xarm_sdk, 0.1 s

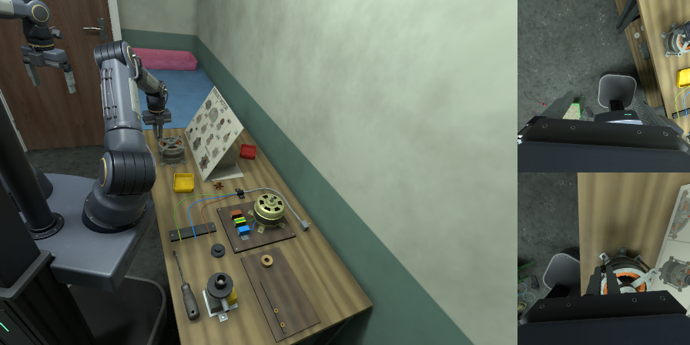R 568 -65 96, 0 0 -100, 62 -78 0, 9. L 381 203 340, 0 0 -100, 0 -100 0, 110. Base. Camera -441 -504 780, 79 -4 -61, 9 -98 18
right.set_servo_cartesian([568.3, -64.9, 96.4, 180.0, 0.2, 38.5])
right.set_gripper_position(69)
left.set_servo_cartesian([380.9, 203.1, 340.1, -180.0, 0.1, 0.0])
left.set_gripper_position(850)
base.move(0.0, 0.0, 0.0)

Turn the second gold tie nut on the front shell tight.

right.set_servo_cartesian([568.5, -64.1, 96.7, 179.9, 0.3, 12.5])
right.set_gripper_position(0)
left.set_servo_cartesian([380.9, 203.3, 340.1, -180.0, 0.2, 0.0])
base.move(0.1, 0.1, 0.0)
